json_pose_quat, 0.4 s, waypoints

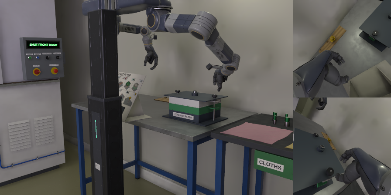R 408 -338 1071, 28 31 -91, 60 68 42, 45, tips 14 16 124, 24 77 125, 6 76 125, -10 40 66, -22 39 60. L 368 183 1165, -43 8 -90, -88 16 44, 45, tips 15 -17 125, 24 -77 125, 6 -77 126, -10 -40 66, -22 -39 60. Base. Camera -881 -1180 1270, 66 73 -17, 74 -67 -1
{"right": {"position": [0.408, -0.338, 1.071], "rotation": [0.078, 0.347, 0.913, 0.201], "gripper": 0.045, "thumb": [0.014, 0.016, 0.124], "index": [0.024, 0.077, 0.125], "middle": [0.006, 0.076, 0.125], "ring": [-0.010, 0.040, 0.066], "little": [-0.022, 0.039, 0.060]}, "left": {"position": [0.368, 0.183, 1.165], "rotation": [0.145, 0.625, -0.747, -0.173], "gripper": 0.045, "thumb": [0.015, -0.017, 0.125], "index": [0.024, -0.077, 0.125], "middle": [0.006, -0.077, 0.126], "ring": [-0.010, -0.040, 0.066], "little": [-0.022, -0.039, 0.060]}, "base": [0.000, 0.000, 0.000]}

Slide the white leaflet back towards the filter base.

{"right": {"position": [0.410, -0.338, 1.070], "rotation": [0.075, 0.343, 0.914, 0.201], "index": [0.024, 0.076, 0.125], "ring": [-0.010, 0.041, 0.065], "little": [-0.021, 0.039, 0.059]}, "left": {"position": [0.371, 0.183, 1.164], "rotation": [0.145, 0.624, -0.748, -0.173], "thumb": [0.015, -0.016, 0.125], "index": [0.024, -0.076, 0.125], "middle": [0.006, -0.078, 0.125], "ring": [-0.010, -0.040, 0.065], "little": [-0.021, -0.039, 0.059]}, "base": [-0.038, -0.001, 0.000]}
